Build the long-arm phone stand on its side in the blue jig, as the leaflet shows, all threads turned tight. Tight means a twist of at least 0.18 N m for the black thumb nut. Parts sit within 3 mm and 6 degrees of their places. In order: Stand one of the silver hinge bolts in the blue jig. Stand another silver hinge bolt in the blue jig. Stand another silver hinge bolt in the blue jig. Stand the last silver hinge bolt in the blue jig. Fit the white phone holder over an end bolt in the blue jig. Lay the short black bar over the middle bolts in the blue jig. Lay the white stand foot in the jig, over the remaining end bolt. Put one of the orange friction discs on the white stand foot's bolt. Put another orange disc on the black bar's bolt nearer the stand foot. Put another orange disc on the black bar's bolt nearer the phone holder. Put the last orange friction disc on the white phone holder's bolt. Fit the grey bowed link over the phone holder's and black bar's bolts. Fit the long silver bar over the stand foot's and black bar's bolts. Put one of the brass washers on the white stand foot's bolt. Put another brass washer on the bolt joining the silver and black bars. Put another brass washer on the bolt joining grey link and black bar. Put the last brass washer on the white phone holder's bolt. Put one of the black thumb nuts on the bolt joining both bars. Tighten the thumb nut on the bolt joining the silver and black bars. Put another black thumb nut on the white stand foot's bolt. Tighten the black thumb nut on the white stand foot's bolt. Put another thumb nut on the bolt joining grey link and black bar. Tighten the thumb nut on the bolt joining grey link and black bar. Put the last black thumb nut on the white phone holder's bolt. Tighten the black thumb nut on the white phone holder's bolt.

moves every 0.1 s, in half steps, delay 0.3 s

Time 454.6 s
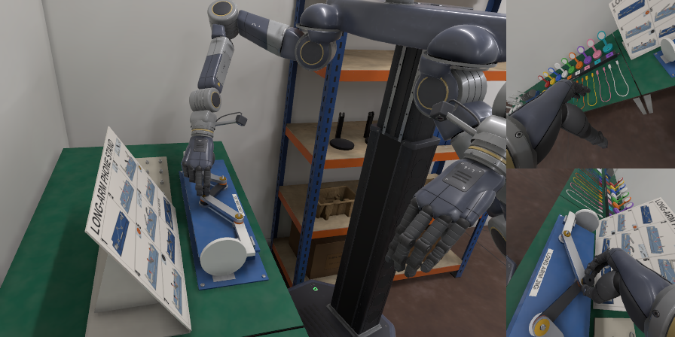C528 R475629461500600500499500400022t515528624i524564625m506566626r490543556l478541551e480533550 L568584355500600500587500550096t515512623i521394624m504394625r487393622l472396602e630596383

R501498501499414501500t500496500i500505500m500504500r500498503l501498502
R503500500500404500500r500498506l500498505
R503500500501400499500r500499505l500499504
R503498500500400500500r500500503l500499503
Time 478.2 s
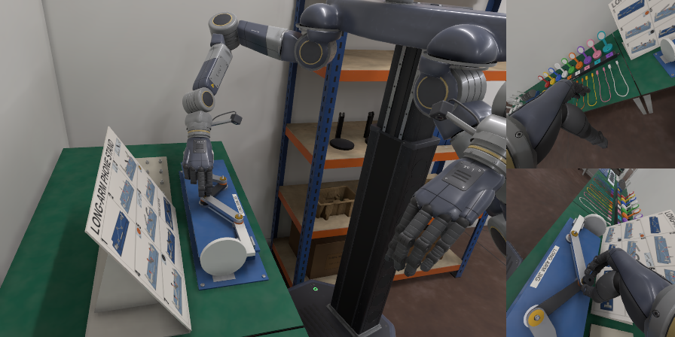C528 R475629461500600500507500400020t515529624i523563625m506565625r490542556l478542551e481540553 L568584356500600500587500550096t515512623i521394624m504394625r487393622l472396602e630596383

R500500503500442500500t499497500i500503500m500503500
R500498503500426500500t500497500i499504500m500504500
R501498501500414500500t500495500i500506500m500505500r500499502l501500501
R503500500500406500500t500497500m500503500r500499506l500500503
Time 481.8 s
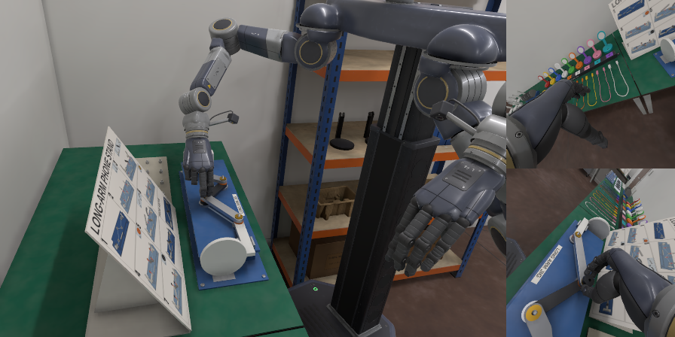C528 R475629461500600501508500400020t516528624i524562626m506564625r490542556l478541551e480539552 L568584356500600500587500550096t515512623i521394624m504394625r487393622l472396602e630596383

R499500504501458501500t500498500i500503500m500503500
R500500506499434501500t500497500i500504500m500504500
R502500504500420500500t500495500i500507500m500506500r500499501l500499501
R501500501500410500500t499497500i500508499m500505500r499499504l500500502
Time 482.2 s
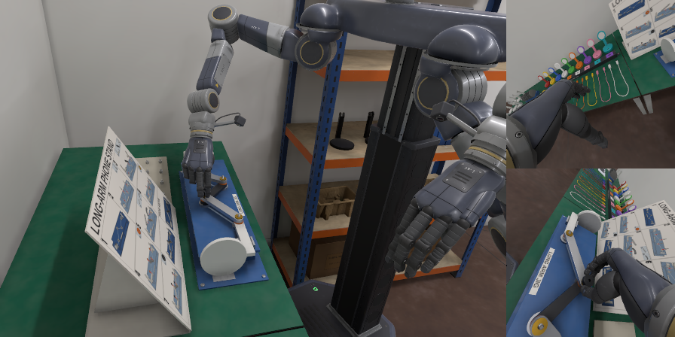C528 R475629461500600501511501401024t516526624i524564626m507566625r491542556l478541552e481540553 L568584355500600500587500550096t515512623i521394624m504394625r487393622l472396602e630596383

R503498500500406500500l501498505
R503498500500404500500i500502500r500499507l501499504
R504498501500404500500i500499500r500499505l500500503
R503500503500404500500r500500504l500500502
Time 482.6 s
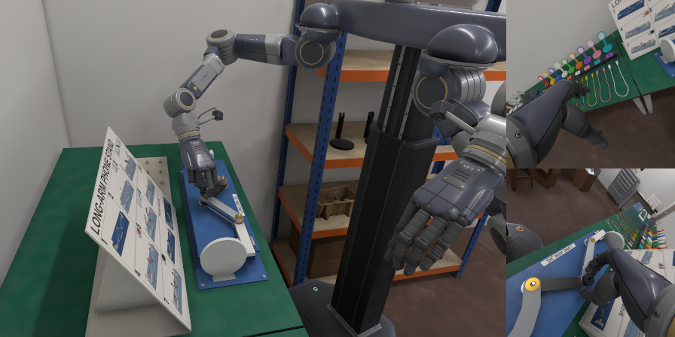C528 R475630462500600500563500422034t516522624i524572625m507571625r490541559l478541553e479551550 L567584356500600500587500550096t515512623i521394624m504394625r487393622l472396602e630596383

R502500504500404500500m500499500r500500502
R500500503501404501500
R501498501501404501500r500500501l501500501
R501498501500406500500t500501500m500499500l501499502
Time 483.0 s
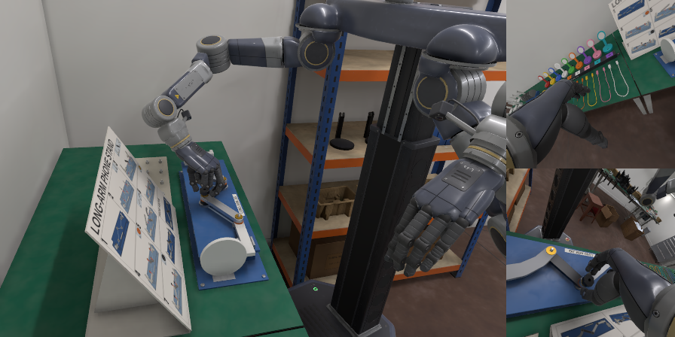C528 R475630462500600499600500494035t515522624i524572625m507572625r490540565l478540558e474553526 L568584355500600500587500550096t515512623i521394624m504394625r487393622l472396602e630596383

R500500503500406500500t500505500i500495500m500495500
R500500503500406500500
R502498504500430500500t500505500i500495500m500495500
R500498503500470500500t500499500i500495500m500495500
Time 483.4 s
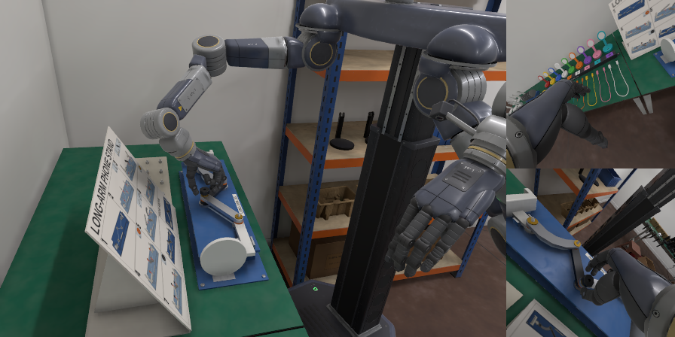C528 R475629461500600500584500555033t515523624i524572625m507571625r490540566l479539559e473551513 L568584355500600500587500550096t515512623i521394624m504394625r487393622l472396602e630596383

Rt500499500i500495500m500495500
Ri500495500m500499500
Ri500495500
R501500501i500495500
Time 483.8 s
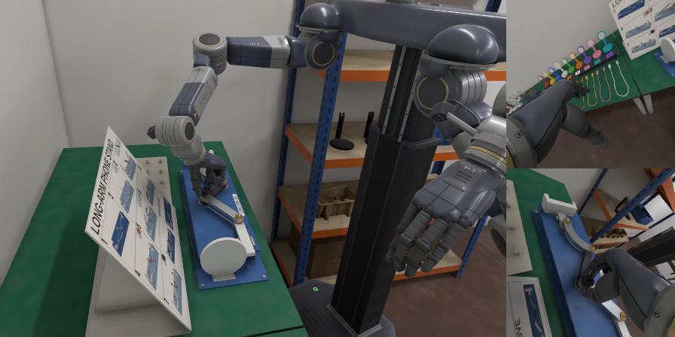C528 R475629462501600500555500584025t516525625i524565625m507565626r490540566l479539560e474548505 L568584355500600500587500550096t515512623i521394624m504394625r487393622l472396602e630596383

R501500501499524501500t500504499i500499499m500498499
R501500501499560501500t500509498i499498498m500495498r500500499l500501499
R501500501500582500500t500511497i499496498m499494498r500500497l500500497
R501500501500586500500t501511498i499495499m499493498l501500497
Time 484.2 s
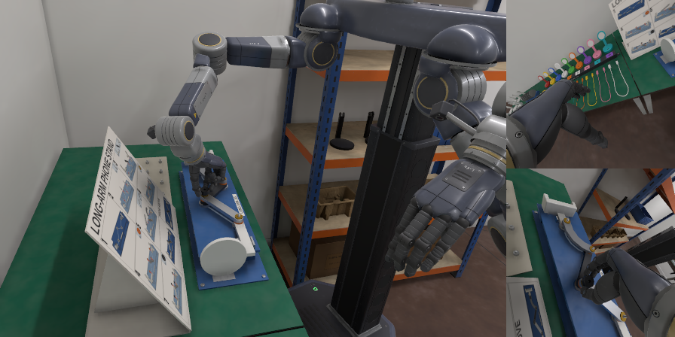C528 R475629462500600500561500579023t515525625i524561626m507564626r490540566l479539560e474549506 L568584355500600500587500550096t515512623i521394624m504394625r487393622l472396602e630596383

R501498501500586500500t502511498i499494499r500500497l501500497
R503498500500588500500m500492497r500500497l501501497
R501500501499588501500t502511497r500500497
R501500501499586501500t501510497m500493497
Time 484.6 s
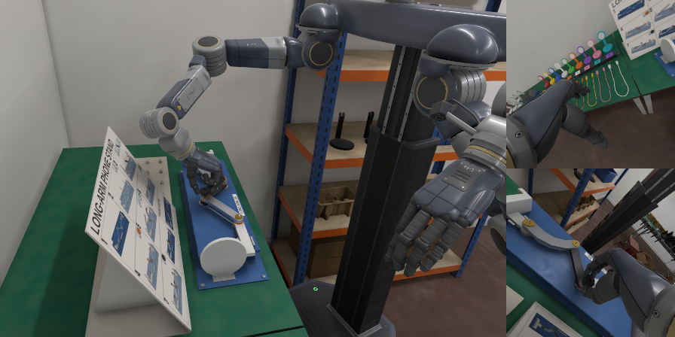C528 R475629462500600500596500527020t515527624i524561625m506564626r490540563l479539557e473552517 L568584355500600500587500550096t515512623i521394624m504394625r487393622l472396602e630596383

R500500500500560500500t500505499i499498499m500497499r500500499
R499500501499520499500t500500501i500501500m499500500r500500502l500499501
R499500501500468500500t500498500i500502500m500502500
R500500503500422500500t500497500i500503500m500503500l500500501
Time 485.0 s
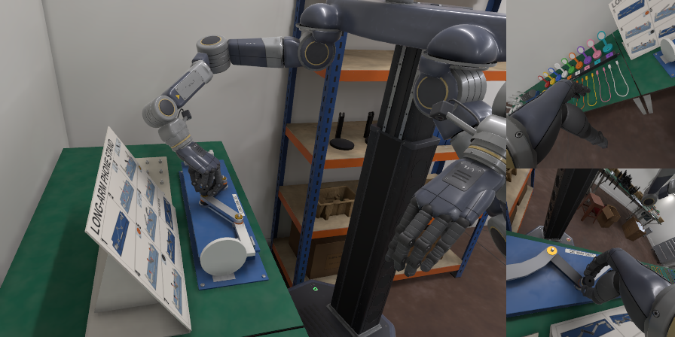C528 R475629462500600500596500471020t515527624i524561625m507564625r490540560l479540554e474554531 L568584356500600500587500550096t515512623i521394624m504394625r487393622l472396602e630596383

R501500501500398500500t500496500i500503500m500503500
R501500501500392500500t500495500i500508500m500506500r500500501l500500501
R501498501500392500500t500498500m500504500r500500502l500500502
R502498504500392500500
